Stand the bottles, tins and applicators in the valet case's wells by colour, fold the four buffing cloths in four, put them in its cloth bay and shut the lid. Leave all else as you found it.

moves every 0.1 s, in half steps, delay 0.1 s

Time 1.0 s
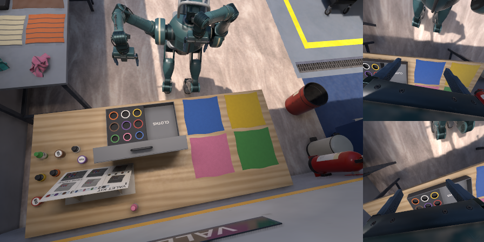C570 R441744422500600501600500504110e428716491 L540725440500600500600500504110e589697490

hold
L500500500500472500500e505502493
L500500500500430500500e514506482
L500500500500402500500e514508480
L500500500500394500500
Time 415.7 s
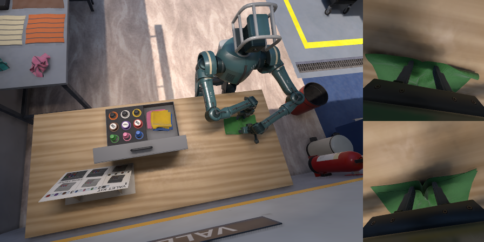C570 R644818370503598482598500518044e574756350 L647819345499598519400501491050e705745379

L502510502500500498500
hold
R500500498500500500495 L502510502502500498494
hold
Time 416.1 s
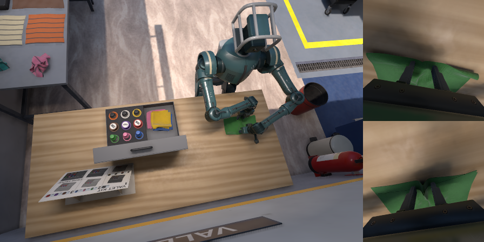C570 R644818370503598482598500518033e574756350 L647820345499598518400501491040e705745379

hold
hold
R500500500500500500493 L504510502500500498494
hold
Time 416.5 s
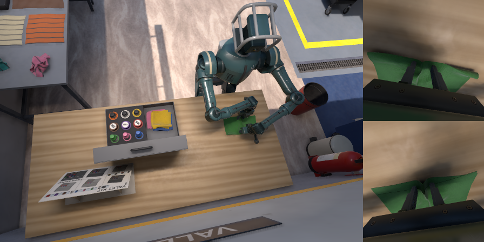C570 R644818370503598482598500518025e573756350 L647820345499598518400501491033e705745379

hold
hold
R502502498500500500495 L504510502502498498493
hold
R500500500
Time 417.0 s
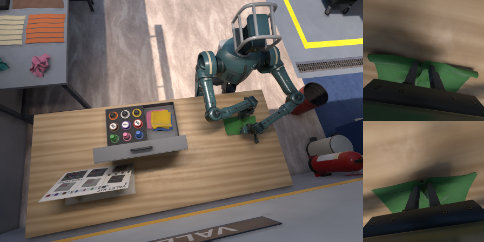C570 R644818370503598481598500518020e574756350 L647820345499598518400501491026e705745379

hold
hold
hold
R502508498
R500514498 L504510502502500500494
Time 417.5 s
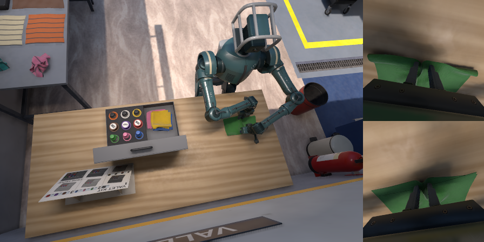C570 R644818370503598481598500518020e573756350 L647820345499598518400501491026e705745379

R500512500
L504510502502500498500
hold
R500508500502500500493 L504510502502500498493
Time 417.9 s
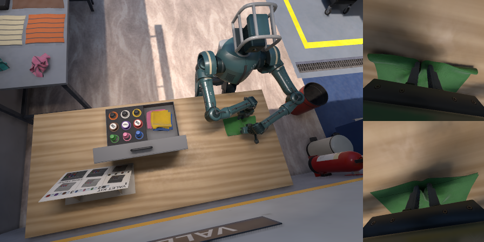C570 R644819370503598481598500518020e573756351 L647820345499598518400501491021e705745379

hold
hold
hold
R500508500500500500495 L504510502502500498495
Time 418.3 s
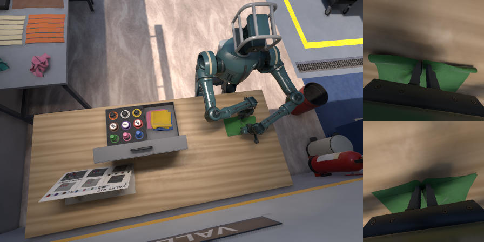C570 R644819370504598482598500518014e573756350 L647820345499598518400501491014e705745379

hold
R500508500500500502497 L504510502502500498497
hold
R500508500500500500497 L502510502500498500497
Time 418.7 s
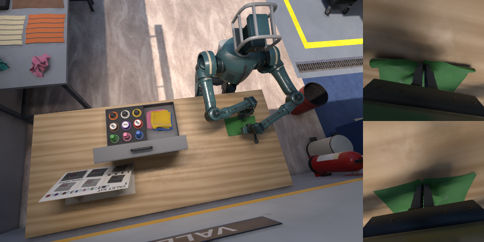C570 R644819370503598482598500518003e574756351 L647819345500598519400502491006e705745379

hold
hold
R498508500500500500504
hold
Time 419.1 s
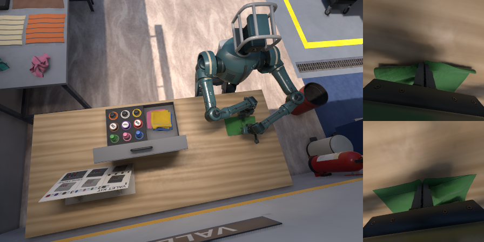C570 R644819370504598481598500518002e573756351 L648819345500598518400501490002e705745379

L500510502502500500504
hold
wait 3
R498508500502500502500 L502498500
L502488498500500500524
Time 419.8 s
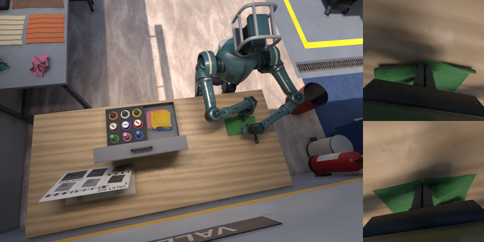C570 R644819370504598481598500518002e573756351 L648819345500598519400502490002e705745379

L500488498
L500494498500500500500
hold
hold
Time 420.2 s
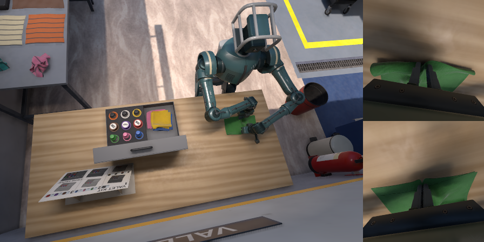C570 R644819370504598482598500518002e573756351 L648818345500598519400502491026e705745379

L500500500
hold
hold
hold
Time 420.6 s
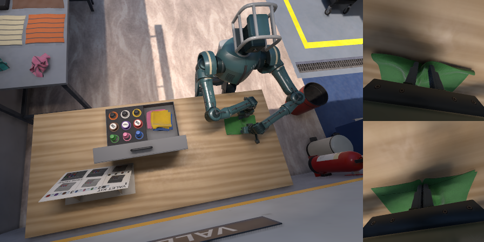C570 R644819370503598482598500518002e573756351 L648818345500598519400502491027e705744379

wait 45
L500502504
L503504508500500500497
hold
L500502502500500500497
